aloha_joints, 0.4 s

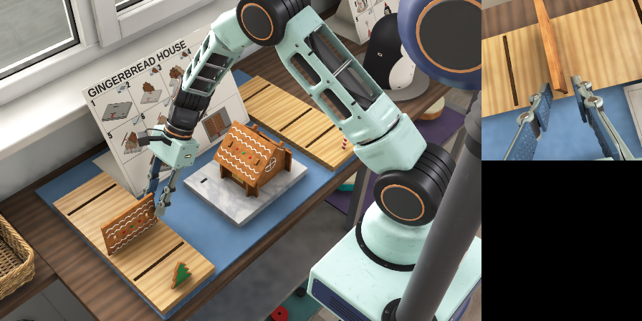R joints -9 48 -4 101 52 41 53, 530 179 92, 0 47 -88, 100 0 0, 32. Torso joints 427. Base. Camera -178 627 1052, 49 -51 -71, -72 -70 0
[-0.150, 0.836, -0.075, 1.755, 0.906, 0.720, 0.926, 0.23, 0.427, 0.000, 0.000, 0.000]

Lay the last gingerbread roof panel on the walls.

[-0.150, 0.837, -0.075, 1.755, 0.906, 0.721, 0.926, 0.00, 0.427, 0.000, 0.000, 0.000]
